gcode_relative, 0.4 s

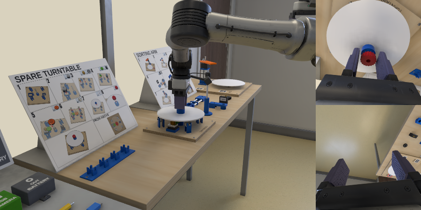R 532 101 1175, 0 0 -100, 0 100 0, 94. L 307 621 897, 0 0 -100, -98 18 0, 38. Base. Camera -776 643 1217, 96 6 -29, 6 -100 -1

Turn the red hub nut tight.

T2 G91 G1 X0.2 Y0.1 Z-0.4 A0.0 B0.0 C1.3 S0.2
